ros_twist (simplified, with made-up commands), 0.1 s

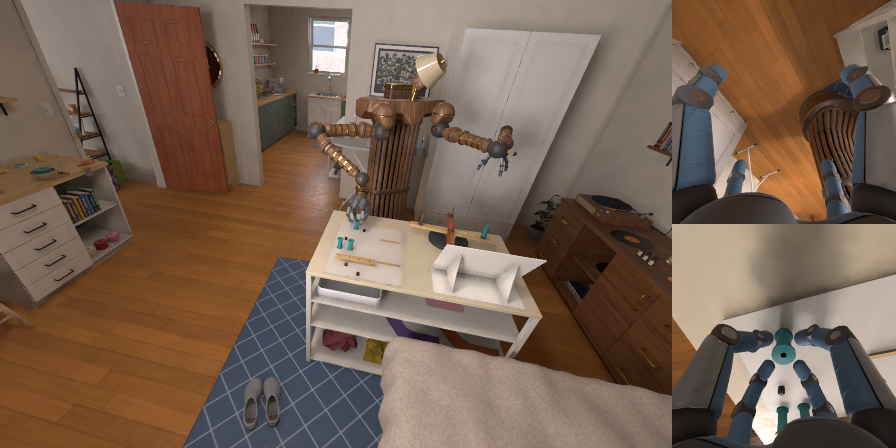R 345 -508 873, 0 0 -100, 100 -6 0, 49, tips 0 -34 179, 34 0 179, 0 34 179, -34 0 179. L 251 663 1080, 0 0 -100, 95 -31 0, 195, tips 0 110 179, 110 0 179, 0 -110 179, -110 0 179. Base. Camera 1700 -1247 1790, -78 34 -53, 37 93 6

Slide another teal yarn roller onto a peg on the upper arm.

right_twist: {linear: {x: -0.002, y: 0.002, z: -0.028}, angular: {x: 0.00, y: 0.00, z: 0.00}}
right_gripper: {position: 0.049}
right_thumb: {thumb_x: 0.000, thumb_y: 0.000, thumb_z: 0.000}
right_index: {index_x: 0.000, index_y: 0.000, index_z: 0.000}
right_middle: {middle_x: 0.000, middle_y: 0.000, middle_z: 0.000}
right_ring: {ring_x: 0.000, ring_y: 0.000, ring_z: 0.000}
left_twist: {linear: {x: 0.000, y: 0.000, z: 0.000}, angular: {x: 0.00, y: 0.00, z: 0.00}}
left_gripper: {position: 0.195}
left_thumb: {thumb_x: 0.000, thumb_y: 0.000, thumb_z: 0.000}
left_index: {index_x: 0.000, index_y: 0.000, index_z: 0.000}
left_middle: {middle_x: 0.000, middle_y: 0.000, middle_z: 0.000}
left_ring: {ring_x: 0.000, ring_y: 0.000, ring_z: 0.000}
cmd_vel: {linear: {x: 0.000, y: 0.000}, angular: {z: 0.00}}
